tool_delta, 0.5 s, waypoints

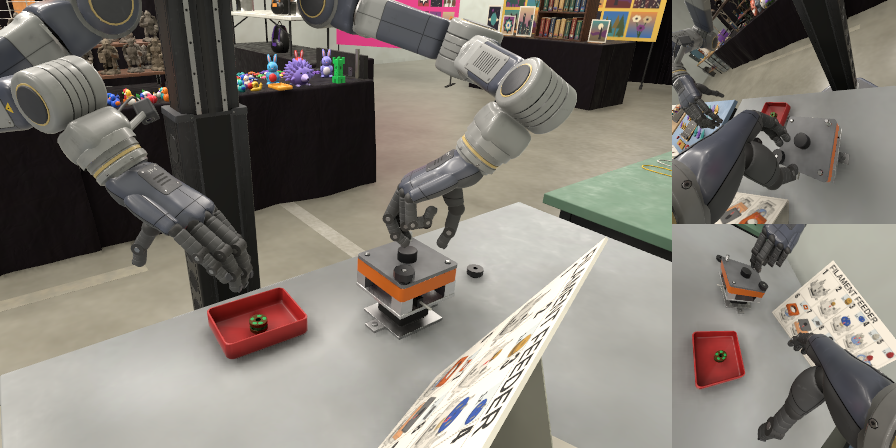R -176 304 501, 0 100 0, 97 0 -24, 96, tips 16 -24 117, 21 117 118, 4 118 119, -12 118 115, -28 115 95. L 126 317 609, 0 100 0, 97 0 -24, 36, tips 15 -21 124, 23 -72 125, 6 -72 125, -10 -40 66, -21 -39 59. Base. Camera 472, 0 44 90, 100 0 0

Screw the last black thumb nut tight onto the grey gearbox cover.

R500500500t500499499i500501499m500500500r500500500l500500500 L618560524500500436499t500500500i500500500m500499500r500500500l500500500 B500500500
